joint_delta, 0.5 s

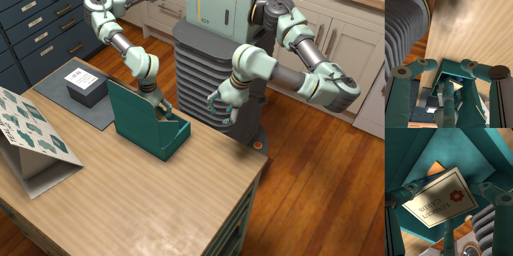R joints 96 13 -103 93 -113 94 40, 486 -7 78, 0 0 -100, -98 -19 0, 83, tips 0 -55 146, 40 23 147, -41 24 146. L joints 78 59 -59 125 -122 118 77, 409 236 182, 9 -24 -97, 65 75 -13, 44, tips 0 30 146, 26 -15 147, -26 -15 146. Torso joints 315. Base. Camera 1082 609 1031, -51 -38 -77, -58 81 -1

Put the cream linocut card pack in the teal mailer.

R476498491497482480513485t499518498i498499500m515479495 L499501500500500499499501i500500500m500500500 B500500500
